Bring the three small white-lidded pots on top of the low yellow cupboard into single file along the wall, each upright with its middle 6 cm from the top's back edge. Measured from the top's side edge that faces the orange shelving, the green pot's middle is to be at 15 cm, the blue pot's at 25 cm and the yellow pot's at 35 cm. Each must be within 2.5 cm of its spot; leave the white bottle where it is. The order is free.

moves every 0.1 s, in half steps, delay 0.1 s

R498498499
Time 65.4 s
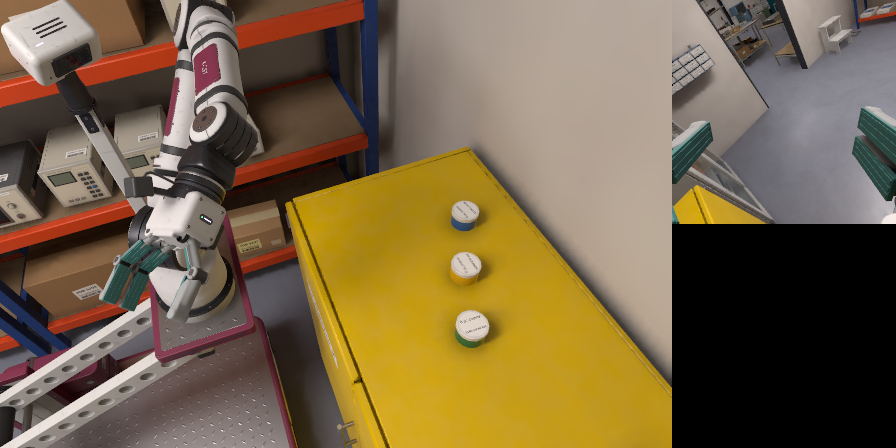C550 R433612312467530410420542543120e431598452

R508500501502498501500
R524504505503492503495
R547512511504484506500
R572520519507476509500
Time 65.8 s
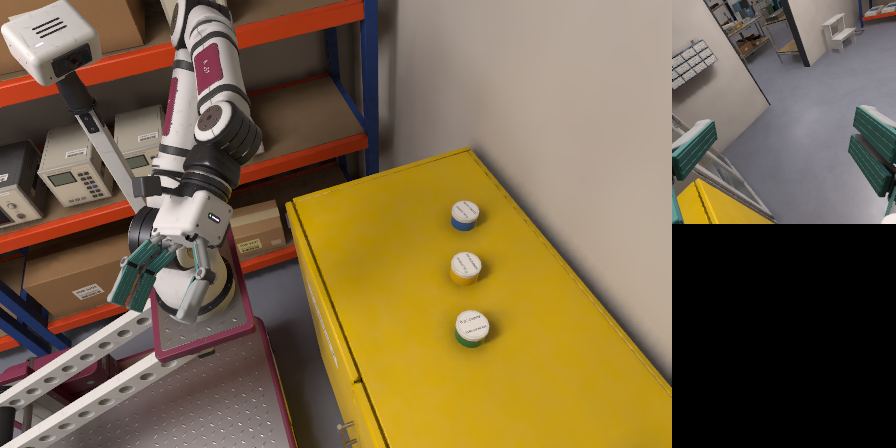C550 R437613313470530409418540540115e430597452

R583524523510470512497e457488501
R583524523510466512495e453484495
R581524524512464513500e450476485
R579524523512464513497
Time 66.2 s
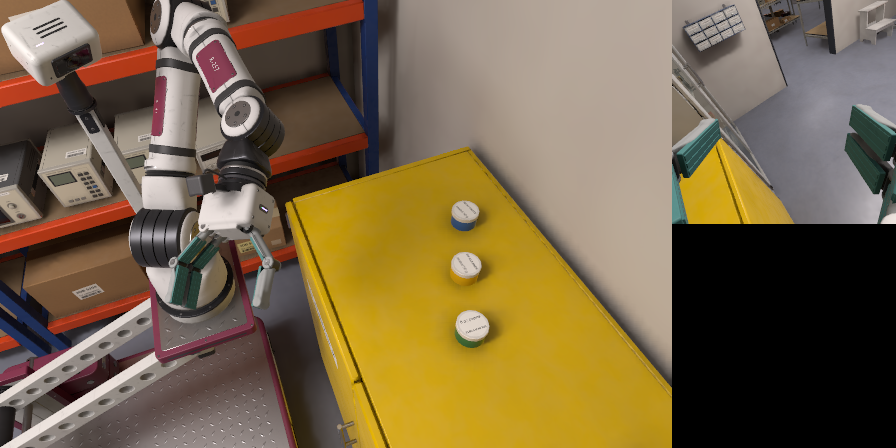C550 R456619318488535407407530523110e421595452

R573524521512466513500
R571526520512466513500
R570526520512464513500
R570526520512464513500e468464454
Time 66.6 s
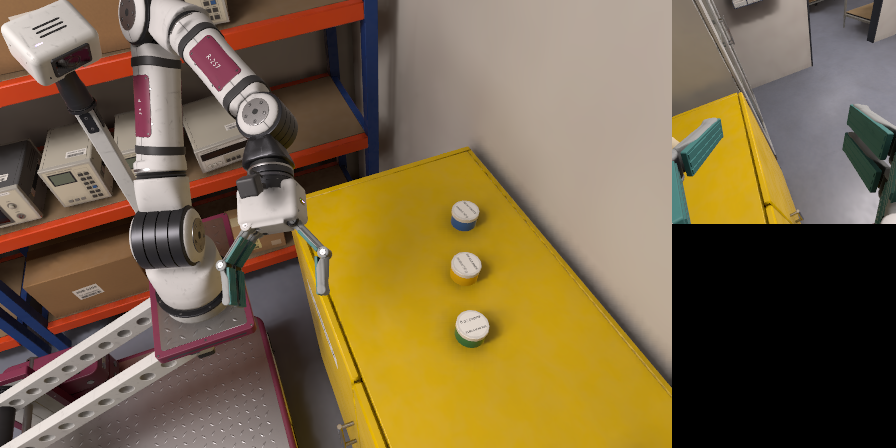C550 R472625323508542410402519500107e412588447

R548516514509474510500e485478471
R519506505505488504497e501498496
Re510510512
R512504502502492501500
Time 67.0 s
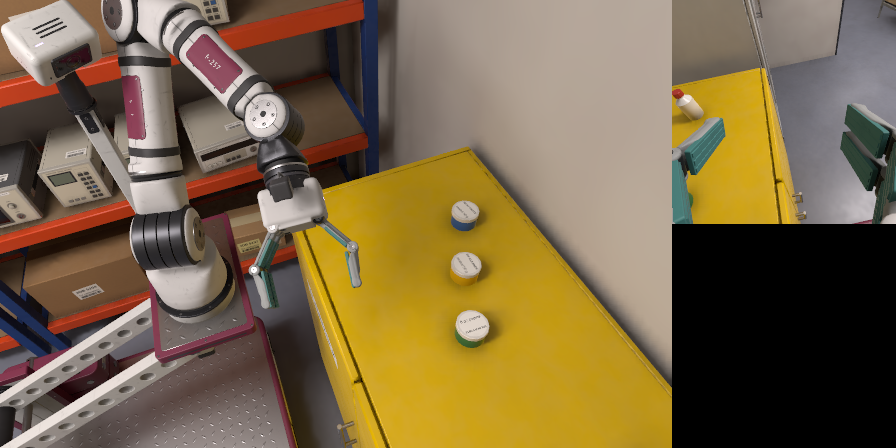C550 R481628326518548414402513486104e409584441

R536514511506480507500e492480476
R544516514507476509500e493476467
R526508505504486506500e503490486
R506500500502496501497e511506506
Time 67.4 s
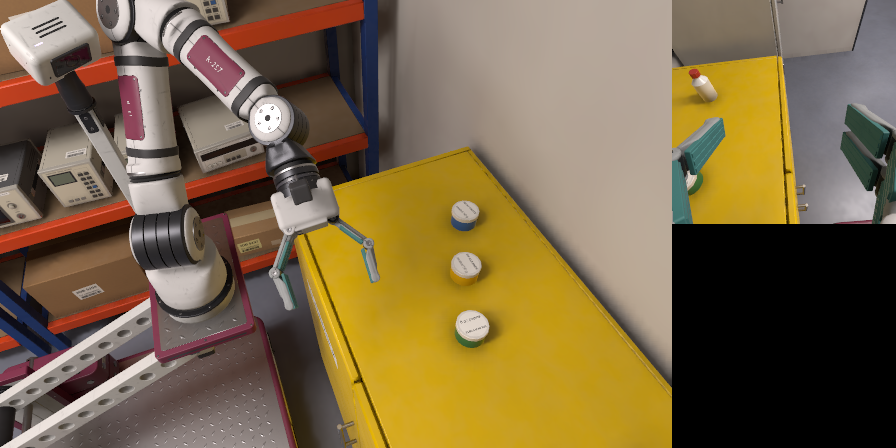C550 R487631328526551418404510476104e409582438

R507500503502494501496e509506505
R533512510506482507500e503488480
R544520512509476510500e504478465
R529512507506484507500e510490485
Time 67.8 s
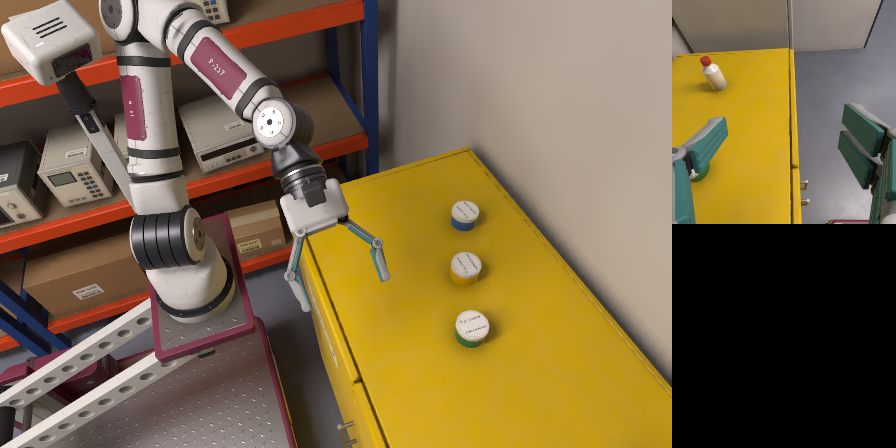C550 R493633329532555423406507466100e411582437

R508502501e514508509
Re514514520
R498498499500498500497e514514520
R518506504505488504500
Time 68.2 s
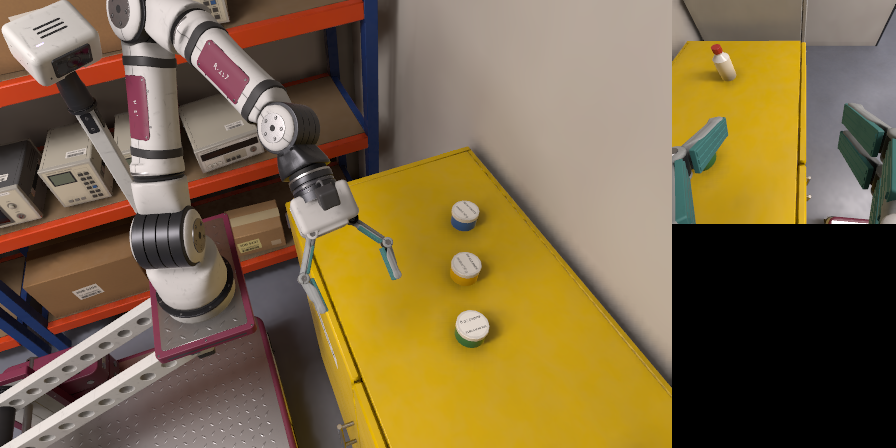C550 R495635330534557425408506462100e414582437

R544518514509476510500
R541518511507478509500
R519508505e509494488
Re511510515
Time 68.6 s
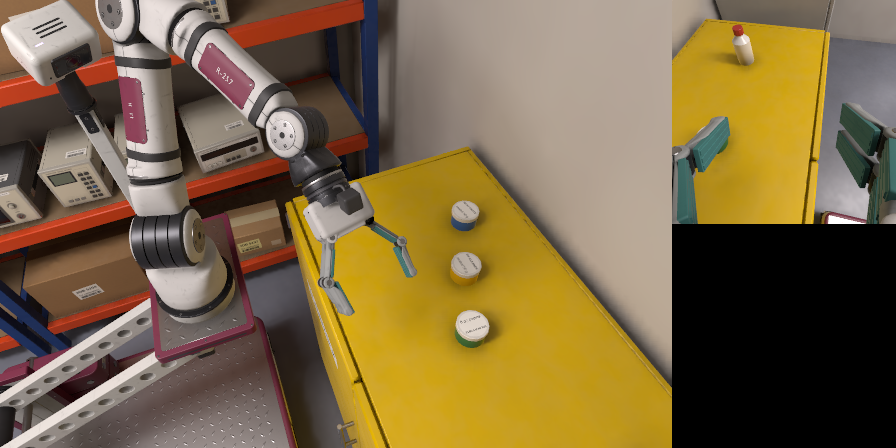C550 R503638332540562433413503450097e414578430

R513504505503492503500e511500498
R540518513507478509497e512478457
R564532518510468512500e511462419
R570538518512466513495e513458392
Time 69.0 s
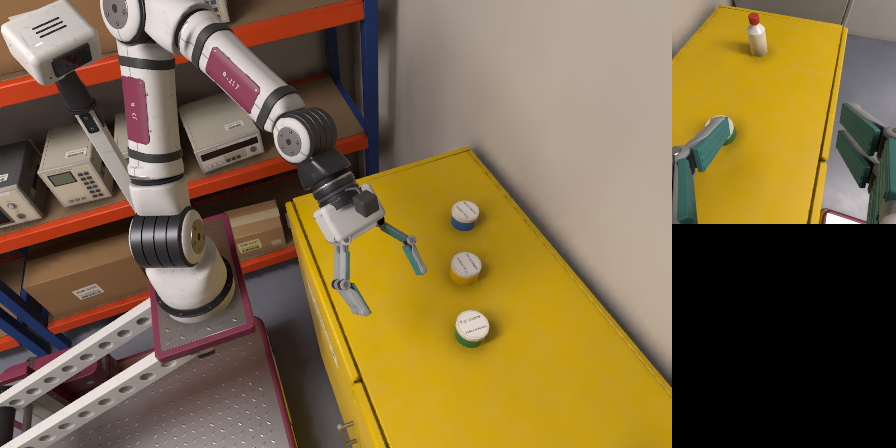C550 R507640334543565437417501444097e417577428

R564534518511470511495e513464392
R548526514508476507500e513476413
R541522511506480507500e515484427
R539520510506482507500e518488430
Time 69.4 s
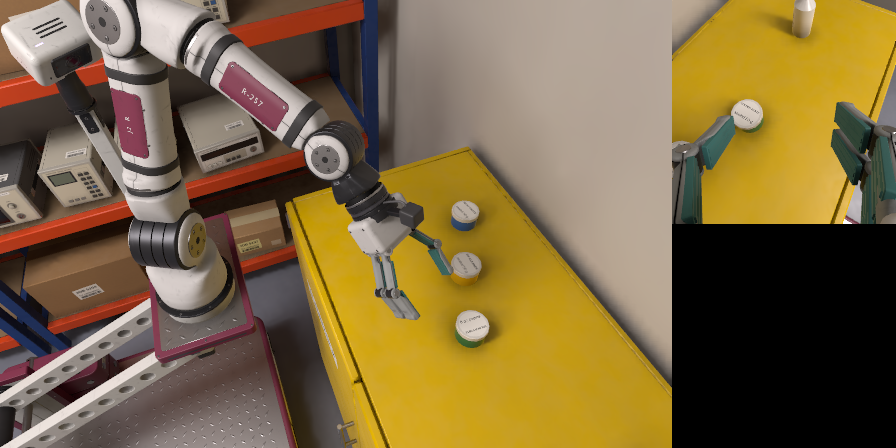C550 R521649338550573454432499426089e420570408

R535520509506484507500e523494445
R536522507507486505500e532500465
R534524506507486505497e539506482
R534524506507486505500e541508488
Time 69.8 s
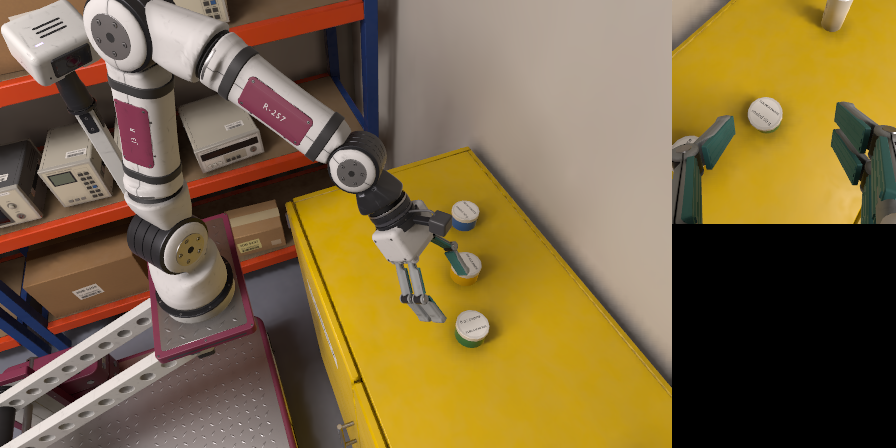C550 R529653339551577461440499420089e426569397

R530522505505488504497
R525518503503490503500
R514508503
hold
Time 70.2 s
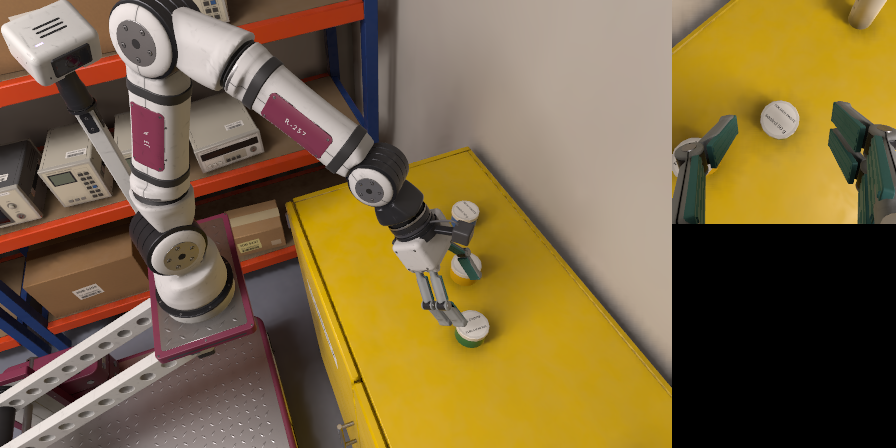C550 R536658341552580469448500415084e434571395

R497496501500498500500
R496496499
hold
hold
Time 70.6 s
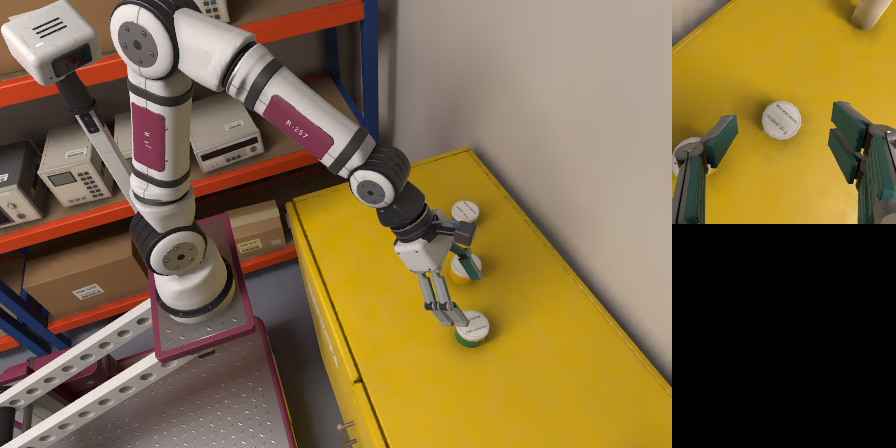C550 R536658341552580469449500414084e435571395

hold
hold
R496494500
hold
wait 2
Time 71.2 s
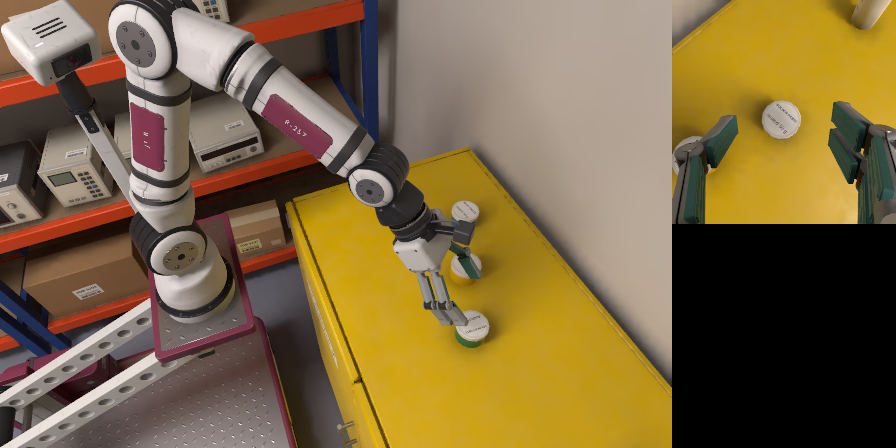C550 R536658341552580469449500414084e434570394

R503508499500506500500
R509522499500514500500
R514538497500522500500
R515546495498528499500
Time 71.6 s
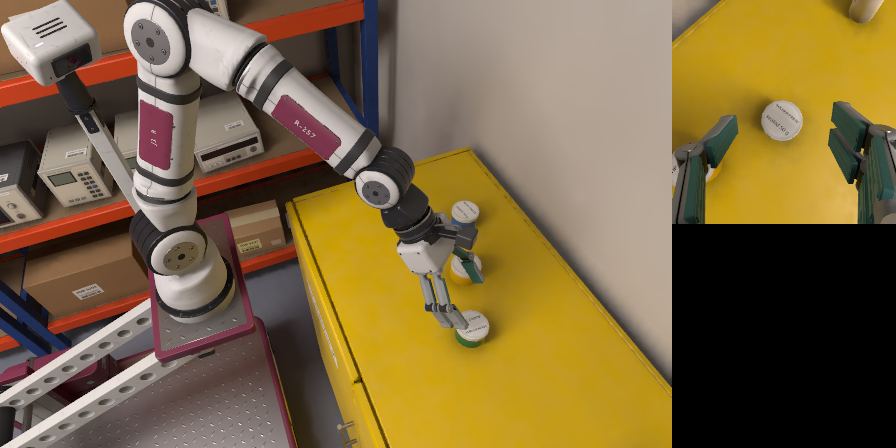C550 R538661341549580466443500418084e438572397

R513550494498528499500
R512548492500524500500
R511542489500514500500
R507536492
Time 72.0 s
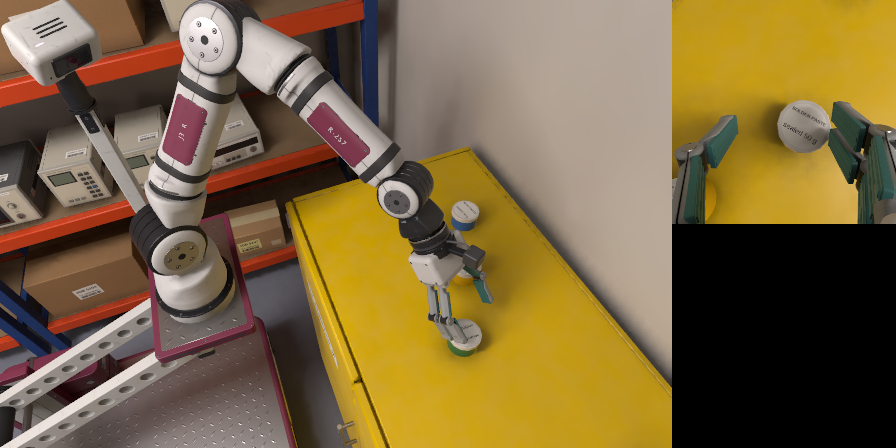C550 R541671340542580457429500429084e451580408

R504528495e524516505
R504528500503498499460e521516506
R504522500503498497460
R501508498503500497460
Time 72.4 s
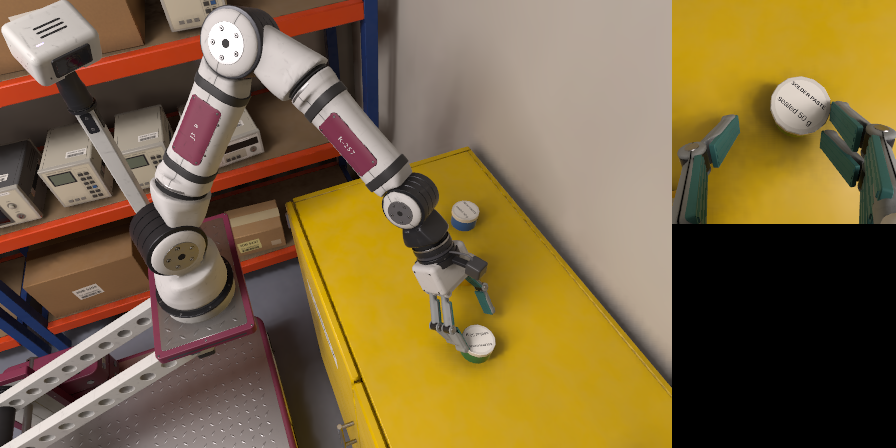C550 R542678338541579455428499431076e457584411

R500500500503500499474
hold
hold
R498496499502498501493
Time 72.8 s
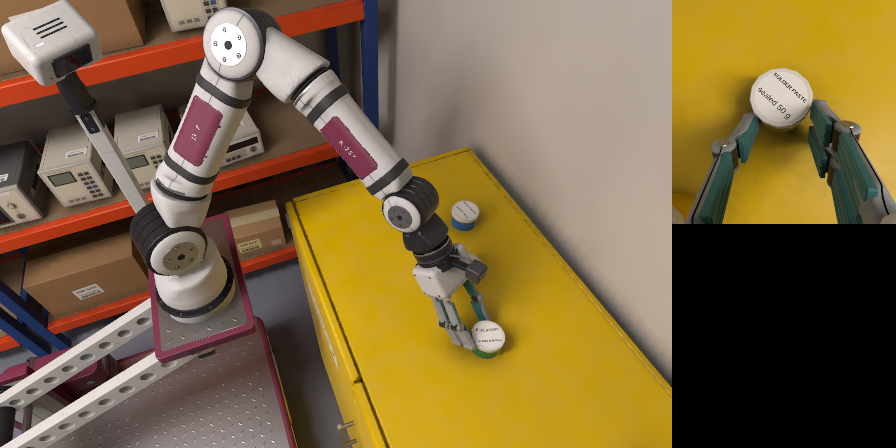C550 R543679338542579456428500431048e458585410

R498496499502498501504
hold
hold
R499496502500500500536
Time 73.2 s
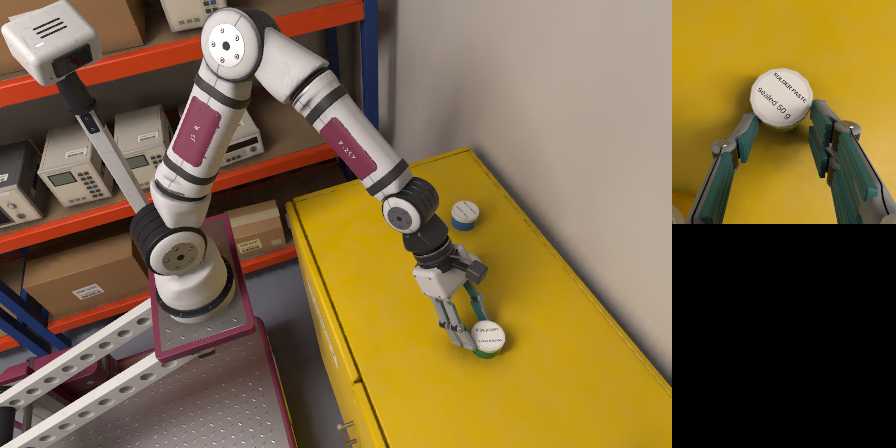C550 R543679338542580457428500430048e457584409

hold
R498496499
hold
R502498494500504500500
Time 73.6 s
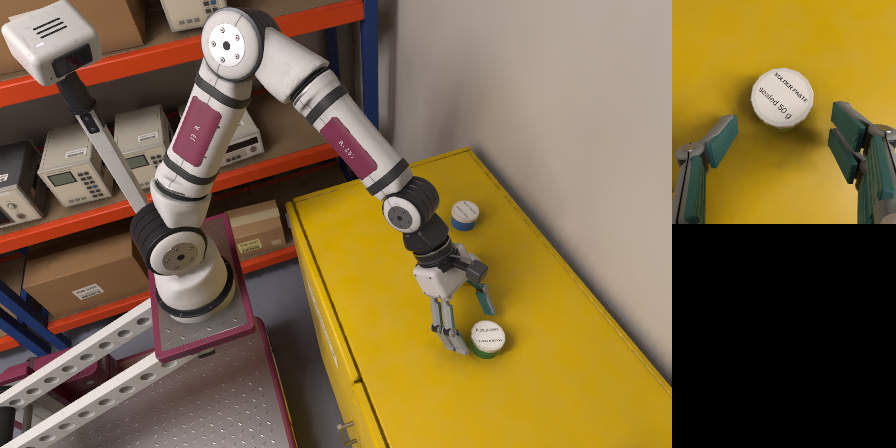C550 R543679338542580457428500430084e457584409

R511498489500508500500
R517496483500512500500e531528520
R518496479500514500500e535534526
R518496485499512497500e530532522
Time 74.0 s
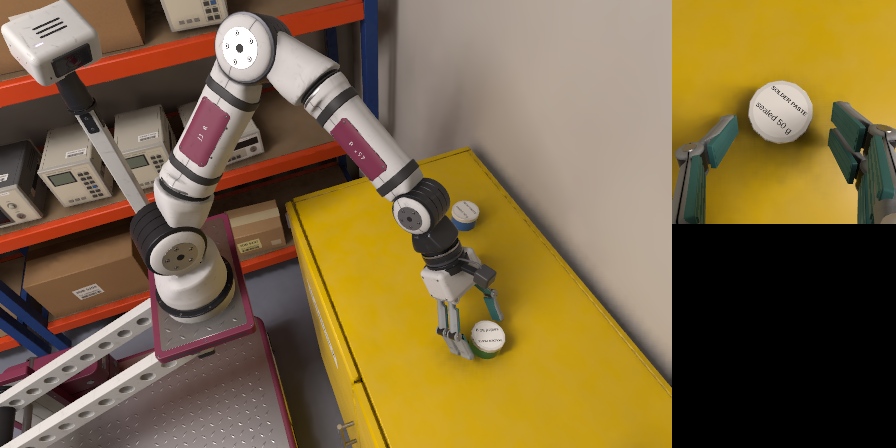C550 R546679335539580454424500435084e461588412

R513496488499508497500e522524515
R507496494500504500500
hold
hold
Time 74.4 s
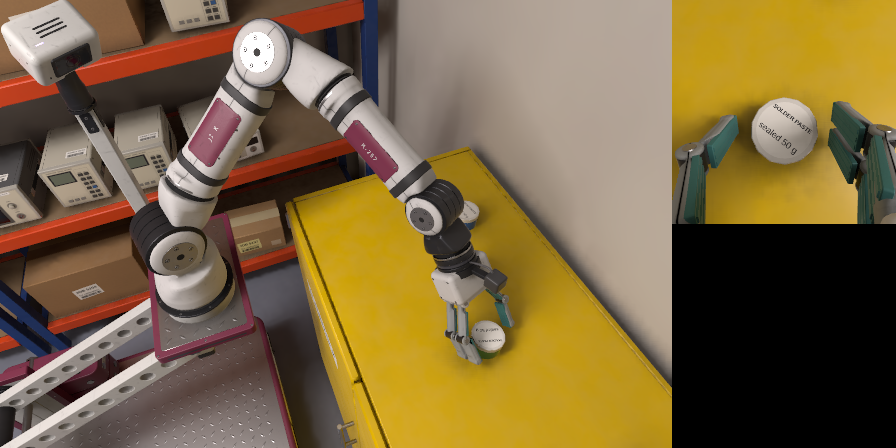C550 R548679333536580452420500440084e466593415

hold
R498496499500500500460
R498496499500500500460
R498496499500500500460
hold
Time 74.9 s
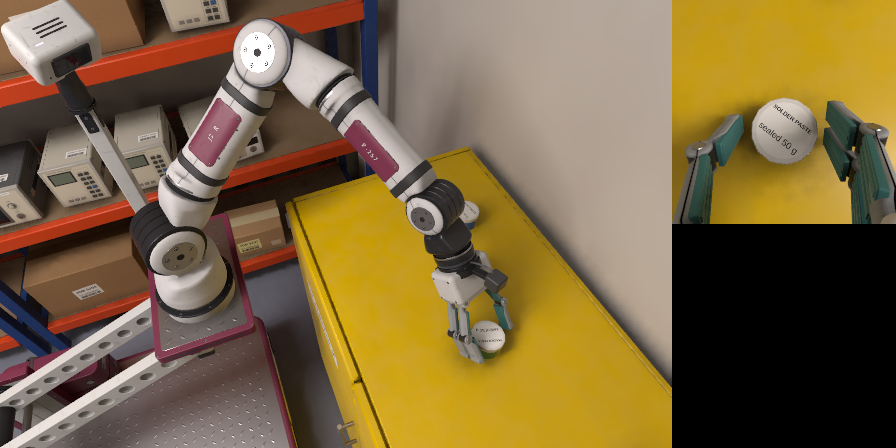C550 R548679333536580452420500440075e466593415

hold
hold
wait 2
R497480501
R500460504
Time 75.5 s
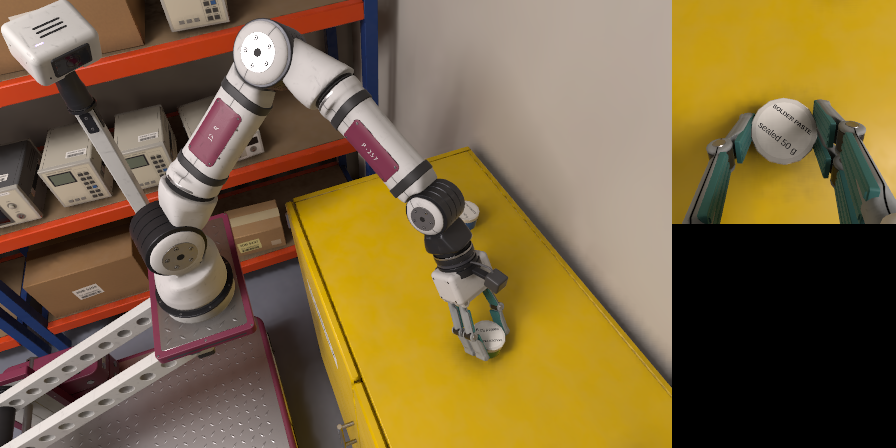C550 R548678333536580452420500440053e466593415

R504438518501496498500
R507424539500494500500
R509430567500490500500
R516450589500488500500
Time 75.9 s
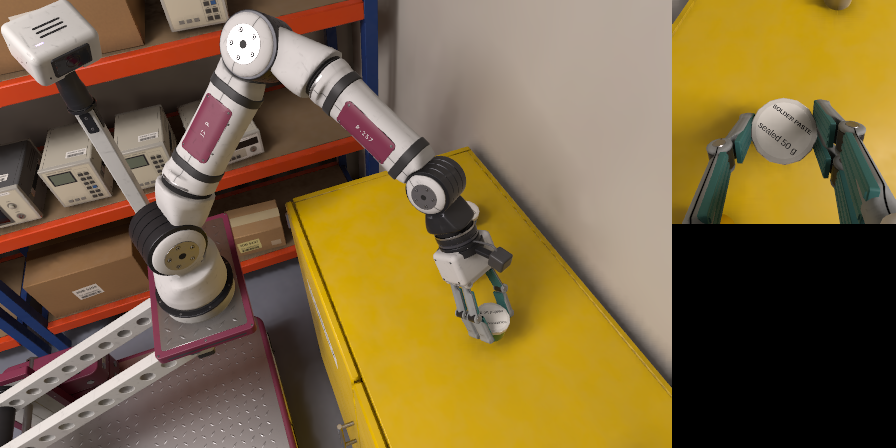C550 R549667338538580453422500438053e461589417

R517468603498486499500e467502548
R518480607500484500500e470506546
R518486607500482500500
R518492607500482500500
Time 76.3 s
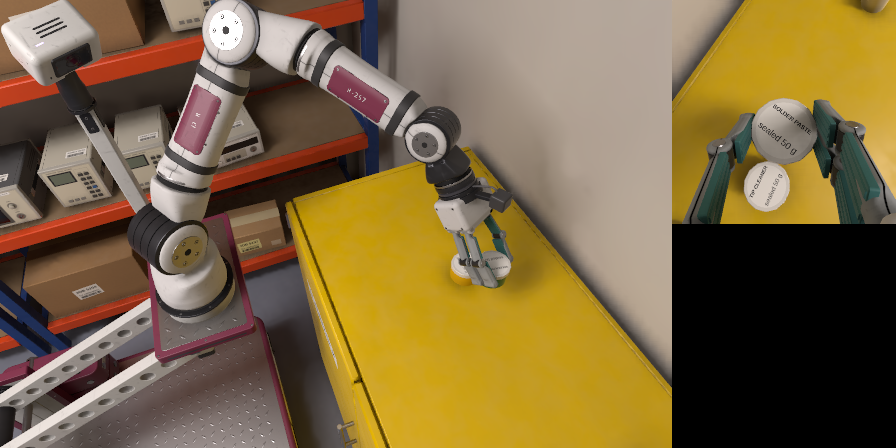C550 R553660359542580457429500430053e453589426

R518496607500482500500
R518500607500482500500
R519502610500482500500
R518506607502482501500
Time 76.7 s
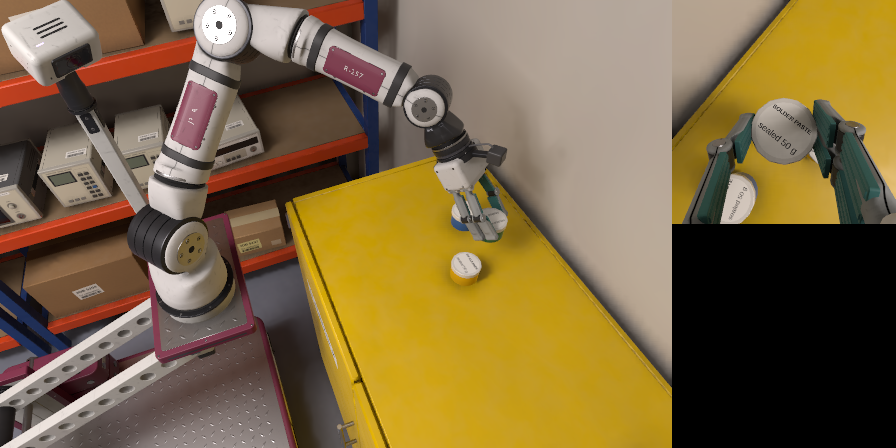C550 R556659380547580462438500422053e448590434

R517510609503482499500
R516514604501484498500e496524535
R517522598500486500500e499530538
R515534591500488500500
